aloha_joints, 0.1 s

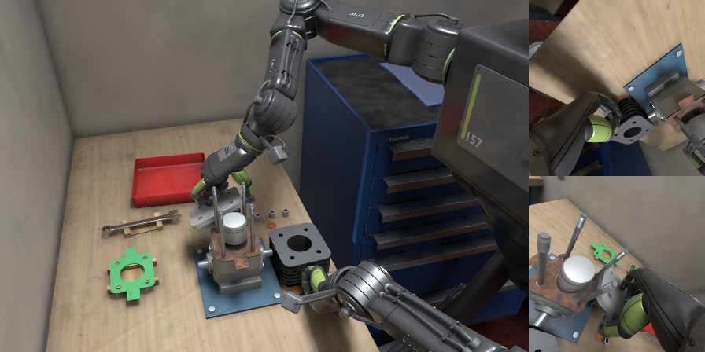R joints 98 64 -117 123 43 -65 83, 460 -286 110, -1 -5 -100, 98 -18 0, 28, tips 27 17 106, 16 77 107, 6 43 74, -9 40 65, -21 39 59. L joints 68 29 -101 105 88 -32 148, 357 -105 71, -14 -98 -11, -2 -11 99, 0, tips 18 -60 115, 23 -73 124, 6 -73 123, -10 -43 56, -22 -42 51. Torso joints 431. Base. Camera 667 438 706, -31 -76 -57, -93 38 0
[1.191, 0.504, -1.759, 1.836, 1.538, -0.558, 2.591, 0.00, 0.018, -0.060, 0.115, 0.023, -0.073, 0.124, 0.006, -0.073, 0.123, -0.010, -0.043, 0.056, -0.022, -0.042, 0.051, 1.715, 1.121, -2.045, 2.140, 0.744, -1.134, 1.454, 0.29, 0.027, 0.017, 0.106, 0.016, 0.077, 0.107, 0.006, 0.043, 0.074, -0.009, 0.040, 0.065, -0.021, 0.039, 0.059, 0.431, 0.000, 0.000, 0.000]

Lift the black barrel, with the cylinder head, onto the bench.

[1.188, 0.502, -1.759, 1.835, 1.540, -0.556, 2.588, 0.00, 0.018, -0.066, 0.113, 0.023, -0.065, 0.123, 0.006, -0.067, 0.122, -0.010, -0.043, 0.056, -0.022, -0.041, 0.051, 1.717, 1.122, -2.042, 2.143, 0.748, -1.131, 1.454, 0.14, 0.022, 0.013, 0.099, 0.016, 0.077, 0.108, 0.006, 0.044, 0.074, -0.009, 0.040, 0.066, -0.021, 0.039, 0.059, 0.431, 0.000, 0.000, -0.001]
